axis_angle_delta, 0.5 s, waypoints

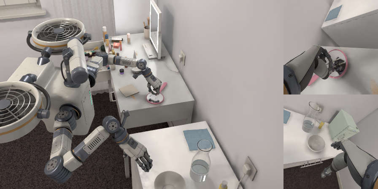R 406 -299 258, -1 0 -100, 97 -26 -1, 96, tips 15 -12 123, 21 106 124, 4 106 125, -13 107 122, -28 104 102. L 403 395 34, 0 1 -100, -89 45 0, 0, tips 17 -38 106, 19 -51 108, 7 -45 65, -10 -43 57, -22 -41 52. Camera 539 -1013 1258, -12 75 -65, 99 14 -1

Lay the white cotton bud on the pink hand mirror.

right position: 0.0 0.0 0.0
left position: 1.0 0.2 -2.3; rotation: -0.07 0.00 1.00 3.7; gripper: 0.1; thumb: 0.0 -0.4 -0.2; index: 0.1 0.3 -0.2; middle: 0.0 0.0 0.0; ring: 0.0 0.0 0.0; little: 0.0 0.0 0.0
